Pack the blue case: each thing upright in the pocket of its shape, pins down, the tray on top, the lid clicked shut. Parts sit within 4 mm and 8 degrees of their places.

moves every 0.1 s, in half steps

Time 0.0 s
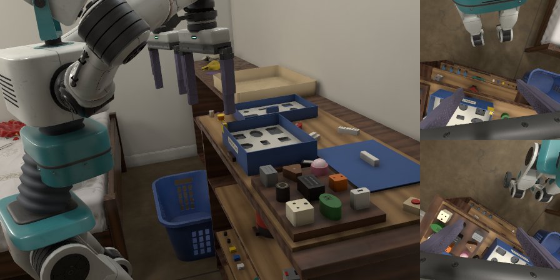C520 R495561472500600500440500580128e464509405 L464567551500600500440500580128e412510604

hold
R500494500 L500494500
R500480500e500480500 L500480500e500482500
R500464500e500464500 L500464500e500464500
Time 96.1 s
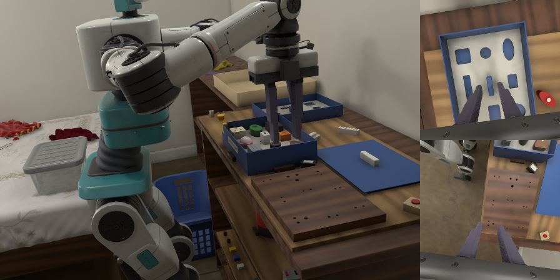C520 R533575448500600500598500521037e473530408 L574609632510599502523500403038e493536646

L504542499
L500536500
L500524500500500500462
hold
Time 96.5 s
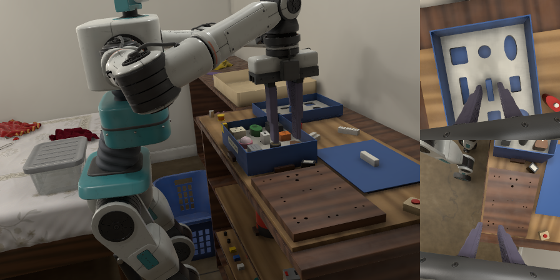C520 R533575448500600500598500521037e473530408 L574617632510599502523500403038e494540645

hold
L500500500
hold
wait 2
L500492500
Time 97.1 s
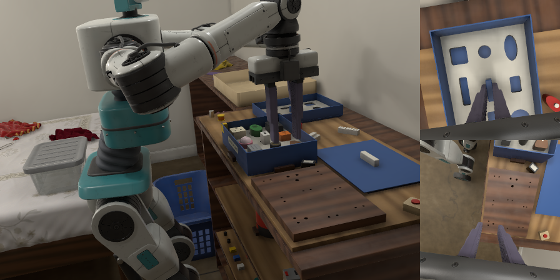C520 R533575447500600500598500521037e473530408 L574617632510599502523500403014e494540645

L500480500
L500452500
L500426498
L500410498500498498500e500454508
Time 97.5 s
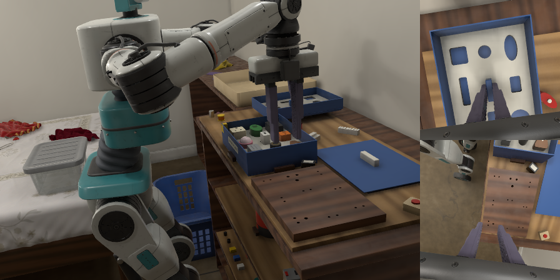C520 R533575448500600500598500521037e473530408 L574608632510599502523500403014e494536646

L497412493500494500500
L487430472500484500500
L476452450500476500500
L469474435500468500500
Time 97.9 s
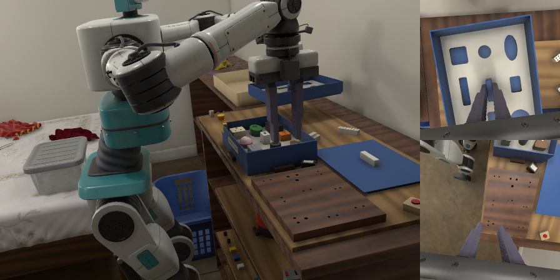C520 R533575448500600500598500521037e473530408 L571593626510599504534500406014e493529647

L463490424500462500500
L462496418500460500500
L462496420498458500500e510490486
L462498420498458500500
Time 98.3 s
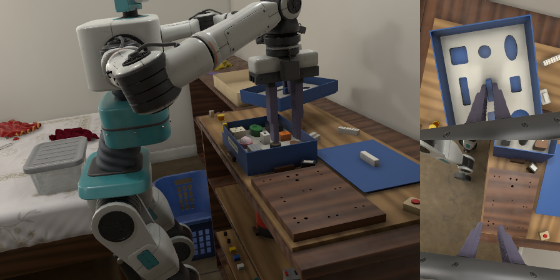C520 R533575448500600500598500521037e473530408 L563592610509599507561500420014e494527646

L460498420498460502500
L460498418498460502500
L460498420500458500500
L462498420500458500500
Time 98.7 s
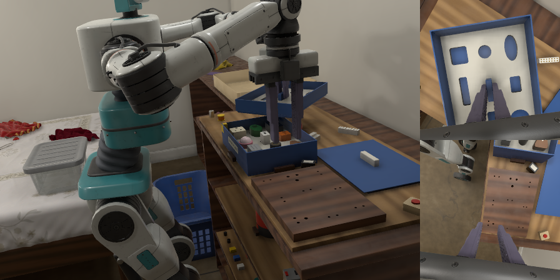C520 R533575448500600500598500521037e473530408 L556592594506599508580500440014e498527640

L460498420498460500500e523496459
L460498420498460500500e520492457
L460498420500460500500
L462498420500460500500
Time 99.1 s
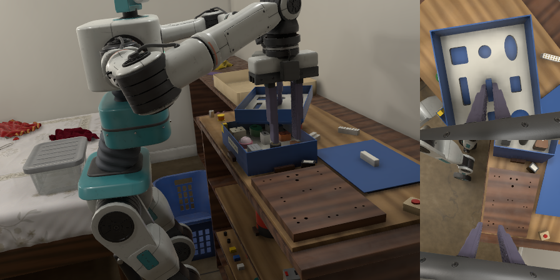C520 R533575448500600500598500521037e473530408 L546592575503599510596500472014e502526630

L462496420500458500500
L460498418498458500500
L460498420498460500500
L464498425500462500500
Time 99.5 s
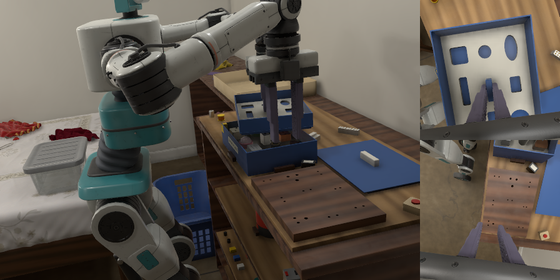C520 R533575448500600500598500521037e474530408 L538592557500599511600500503014e506527618

L469500433500466500500e509496449
L477506453498478500500e506500466
L489514476498488500500e503506483
L496522491e501508494
